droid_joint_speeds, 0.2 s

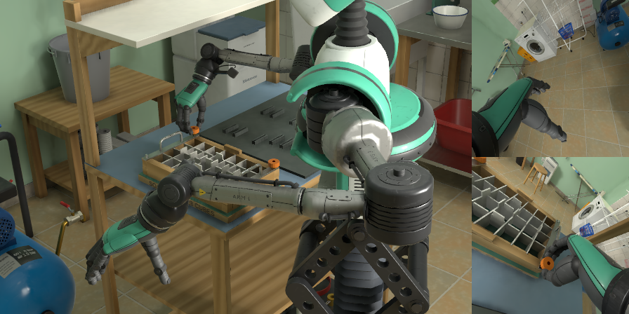R joints 34 49 -12 54 84 -81 -80, 492 -473 898, 0 0 -100, 54 84 0, 22, tips 15 27 124, 24 65 125, 7 64 125, -10 43 56, -22 42 51. L joints 88 119 -89 129 82 -50 13, 336 449 1069, 0 0 -100, -100 0 0, 96, tips 15 12 123, 21 -106 124, 4 -106 125, -13 -107 122, -28 -104 102. Torso joints 350. Base. Camera -84 1411 1833, 21 -86 -47, -98 -22 -3

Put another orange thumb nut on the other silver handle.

[-0.40, 0.10, 0.19, 0.44, 0.00, 0.36, 0.61, 0.92, 0.000, 0.000, 0.000, 0.000, 0.000, 0.000, 0.000, 0.000, 0.000, 0.000, 0.000, 0.000, 0.000, 0.000, 0.000, 0.00, 0.00, 0.00, 0.00, 0.00, 0.00, 0.00, 0.00, 0.000, 0.000, 0.000, 0.000, 0.000, 0.000, 0.000, 0.000, 0.000, 0.000, 0.000, 0.000, 0.000, 0.000, 0.000, 0.000, 0.000, 0.000, 0.00]
